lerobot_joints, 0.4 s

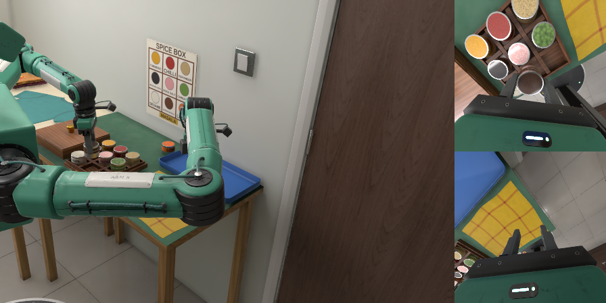R joints 98 44 -88 104 -82 97 -103, 567 -200 178, -1 0 -100, -27 -96 1, 44. L joints 105 62 -103 138 91 -81 47, 404 233 107, 8 -4 -100, -49 -87 0, 53. Torso joints 540. Camera -32 -1078 814, 56 69 -46, 80 -59 10
{"right_j1.pos": 98.3, "right_j2.pos": 43.7, "right_j3.pos": -87.6, "right_j4.pos": 104.4, "right_j5.pos": -82.2, "right_j6.pos": 96.6, "right_j7.pos": -102.9, "right_grip.pos": 40, "left_j1.pos": 104.8, "left_j2.pos": 61.6, "left_j3.pos": -103.3, "left_j4.pos": 138.0, "left_j5.pos": 90.6, "left_j6.pos": -81.2, "left_j7.pos": 46.8, "left_grip.pos": 48, "t1.pos": 540.1}

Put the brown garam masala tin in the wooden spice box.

{"right_j1.pos": 98.3, "right_j2.pos": 43.8, "right_j3.pos": -87.6, "right_j4.pos": 104.5, "right_j5.pos": -82.2, "right_j6.pos": 96.6, "right_j7.pos": -102.9, "right_grip.pos": 40, "left_j1.pos": 102.3, "left_j2.pos": 60.1, "left_j3.pos": -106.5, "left_j4.pos": 139.8, "left_j5.pos": 85.6, "left_j6.pos": -78.2, "left_j7.pos": 50.5, "left_grip.pos": 39, "t1.pos": 540.2}
